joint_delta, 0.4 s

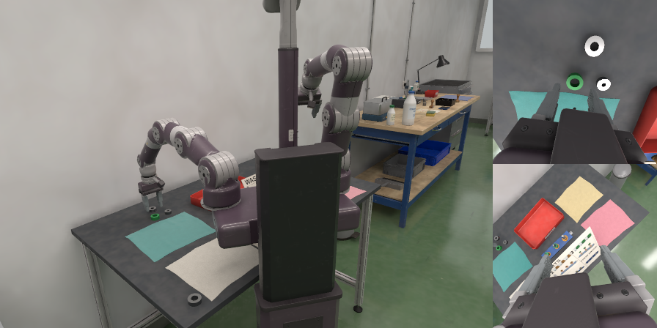R joints 1 -19 -12 134 1 44 -1, 350 -188 468, 54 0 -84, 0 -100 0, 94. L joints 30 67 6 61 0 46 -3, 518 452 66, 0 -1 -100, 45 -89 1, 54. Torso joints 806. Base. Camera -941 287 761, 92 -17 -34, -20 -98 -4

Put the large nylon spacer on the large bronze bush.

R500500500500500500500500 L500520500485500494500500 B500500500
